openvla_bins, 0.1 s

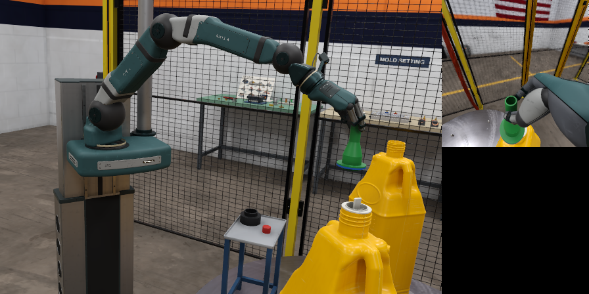R 331 -52 988, 54 72 44, 39 25 -89, 11, tips 15 27 124, 15 62 125, 7 44 63. Base. Camera 1458, 6 -97 -24

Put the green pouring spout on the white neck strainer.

130 142 119 126 132 126 0 128 128 128 128 128 128 128 128 128 128 128 128
